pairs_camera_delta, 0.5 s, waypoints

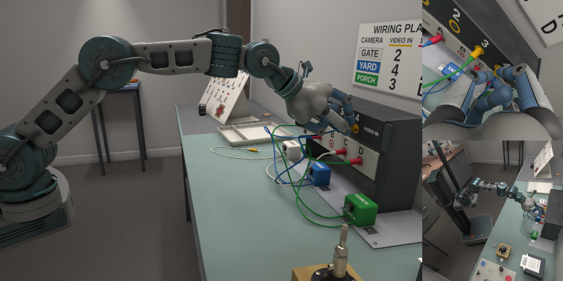R 302 -28 663, 79 52 32, 15 33 -93, 1, tips 0 -10 158, 23 0 158, 0 11 158, 24 0 98. Base. Camera 393, -3 -94 -34

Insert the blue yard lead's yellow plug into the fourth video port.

position x=+10 y=-1 z=+2 rotation rx=+0.1 ry=+0.2 rz=-0.5 grip=-1 thumb thumb_x=+0 thumb_y=+3 thumb_z=-1 index index_x=+0 index_y=+0 index_z=+0 middle middle_x=+0 middle_y=-7 middle_z=-3 ring ring_x=+0 ring_y=+0 ring_z=+0 | base forward=+0 left=+0 turn_left=+0.0
